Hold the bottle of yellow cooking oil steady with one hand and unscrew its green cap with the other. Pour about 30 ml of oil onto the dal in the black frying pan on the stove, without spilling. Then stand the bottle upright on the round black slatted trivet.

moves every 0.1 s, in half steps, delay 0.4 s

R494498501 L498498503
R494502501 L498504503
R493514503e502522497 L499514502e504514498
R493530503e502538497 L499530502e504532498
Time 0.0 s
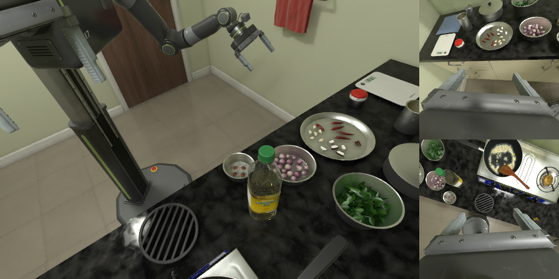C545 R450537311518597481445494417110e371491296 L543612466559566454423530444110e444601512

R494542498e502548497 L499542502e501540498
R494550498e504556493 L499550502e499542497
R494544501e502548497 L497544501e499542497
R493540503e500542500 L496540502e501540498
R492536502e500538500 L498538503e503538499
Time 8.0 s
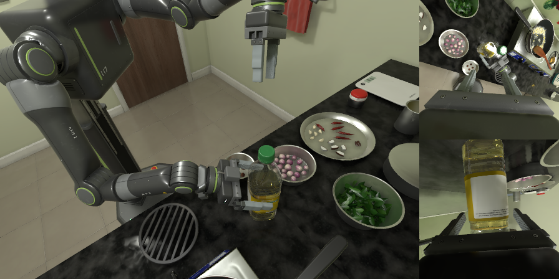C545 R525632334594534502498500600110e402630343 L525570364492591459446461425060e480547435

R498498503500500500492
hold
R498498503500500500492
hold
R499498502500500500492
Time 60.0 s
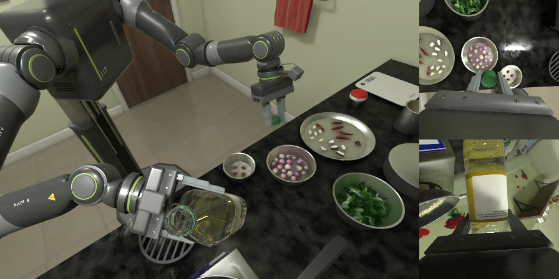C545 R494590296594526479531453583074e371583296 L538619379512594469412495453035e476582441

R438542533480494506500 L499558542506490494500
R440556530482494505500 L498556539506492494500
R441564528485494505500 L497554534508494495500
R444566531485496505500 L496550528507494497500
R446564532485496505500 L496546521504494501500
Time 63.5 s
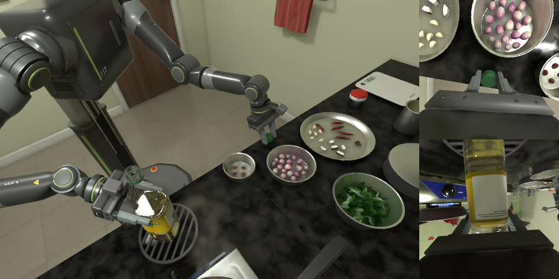C545 R455621318593531480520504598074e334589316 L540656397523596484421509440035e467603448

hold
hold
hold
hold
hold
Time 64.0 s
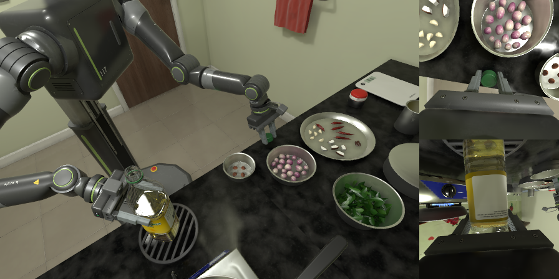C545 R455621318593531480520504598074e334589316 L540656397523596484421509440035e467603448

hold
hold
hold
hold
hold
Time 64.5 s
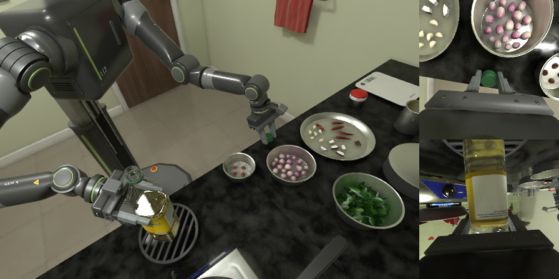C545 R455621318593531480520504598074e334589316 L540656397523596484421509440035e467603448

hold
hold
hold
hold
hold
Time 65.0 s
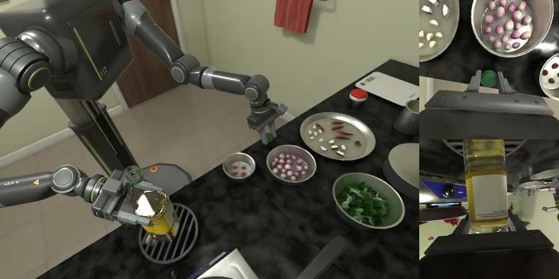C545 R455621318593531480520504598074e334589316 L540656397523596484421509440035e467603448

hold
hold
hold
hold
hold
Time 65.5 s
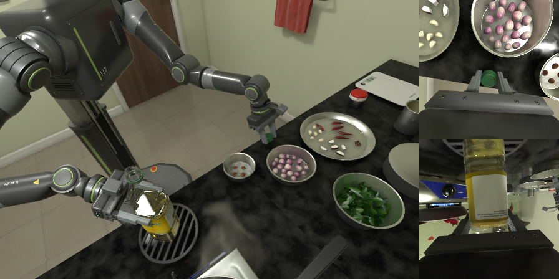C545 R455621318593531480520504598074e334589316 L540656397523596484421509440035e467603448

hold
hold
hold
hold
hold
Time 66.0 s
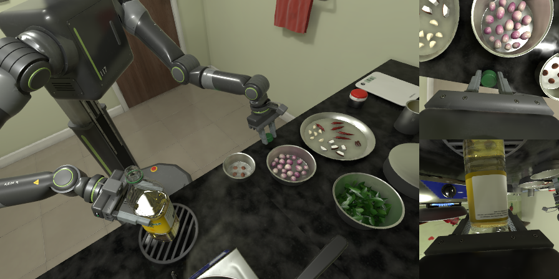C545 R455621318593531480520504598074e334589316 L540656397523596484421509440035e467603448

hold
hold
hold
hold
hold
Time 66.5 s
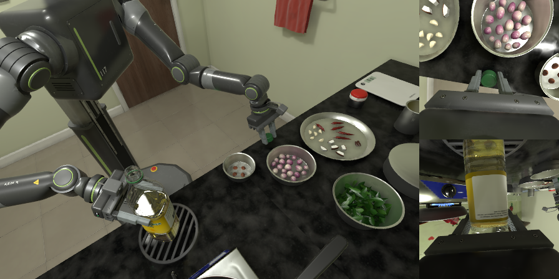C545 R455621318593531480520504598074e334589316 L540656397523596484421509440035e467603448

hold
R498498503 L498502503
R498504503 L499510502501500503500
R498514503 L500518500502500504500
R498520503501500498500 L500524500504500505500
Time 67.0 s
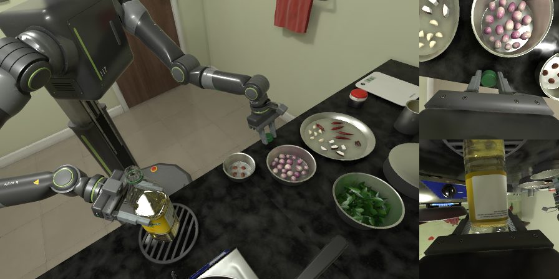C545 R455621318593531480520504598074e334589316 L540656397523596484421509440035e467603448

R498518503 L499524502504500505500
R497514505 L498516503
R497508505500500500500 L496510502
hold
L495500504
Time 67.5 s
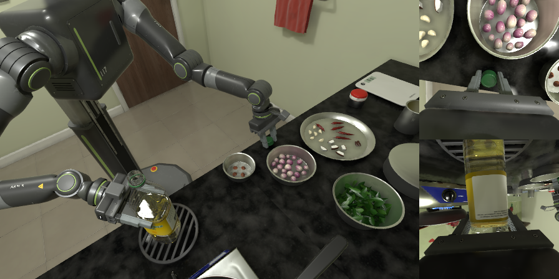C545 R455626318593531480520503598074e333594320 L541662397519597487420508440035e470598447

R497498501
hold
hold
hold
hold
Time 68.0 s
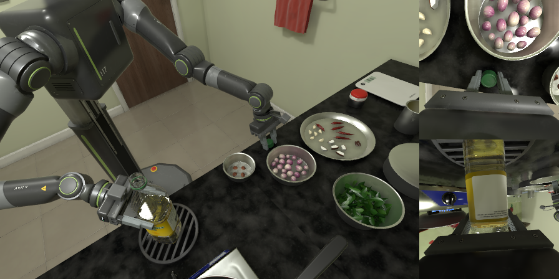C545 R455628318593531480520503598074e332598323 L541664397519597487420508440035e472595446

hold
hold
hold
hold
hold
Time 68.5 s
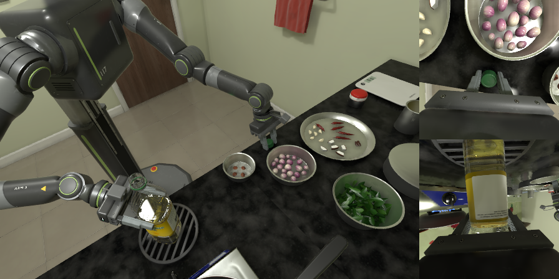C545 R455628318593531480520502598074e332597323 L541664397519597487420508440035e472595446

hold
hold
hold
hold
hold
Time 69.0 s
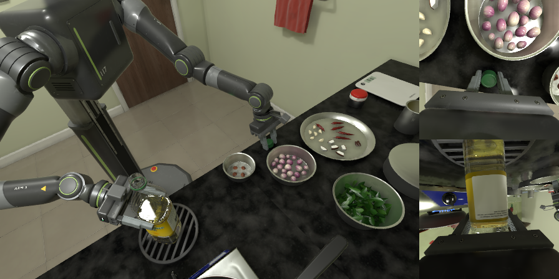C545 R455628318593531480520502598074e332597323 L541664397519597487420508440035e472594446

hold
hold
hold
hold
hold
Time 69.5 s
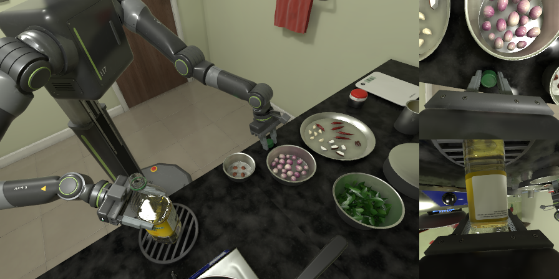C545 R455628318593531480520502598074e332597323 L541664397519597487420508440035e472594446

hold
hold
hold
hold
hold
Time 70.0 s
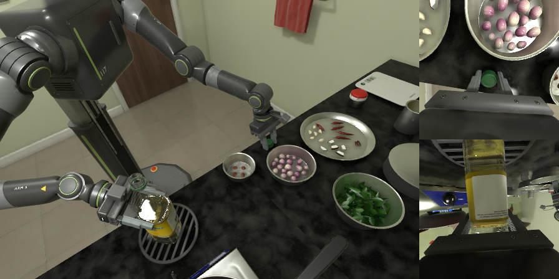C545 R455628318593531480520502598074e332597323 L541664397519597487420508440035e472594446

hold
hold
hold
hold
hold
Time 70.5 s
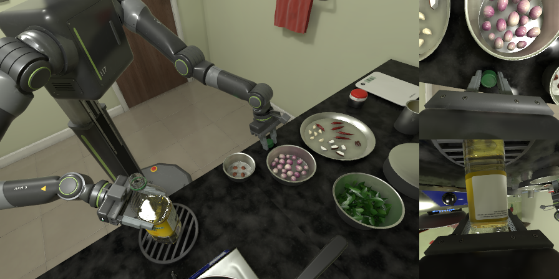C545 R455628318593531480520502598074e332597323 L541664397519597487420508440035e472594446

hold
hold
hold
hold
hold
